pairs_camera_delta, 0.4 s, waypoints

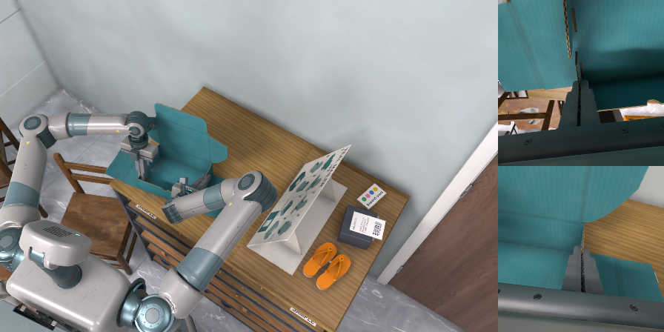R -163 45 1722, 32 -41 85, 93 32 -20, 2. L -409 38 1728, -9 70 70, 93 31 -19, 2. Base. Camera 1544, 0 -53 -85

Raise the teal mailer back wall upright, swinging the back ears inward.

R: position x=-2 y=+2 z=+1 rotation rx=+0.7 ry=+0.1 rz=-0.6 grip=-2 | L: position x=+1 y=+0 z=+1 rotation rx=-0.1 ry=+0.0 rz=+0.0 grip=+22 | base forward=+0 left=+0 turn_left=+0.0
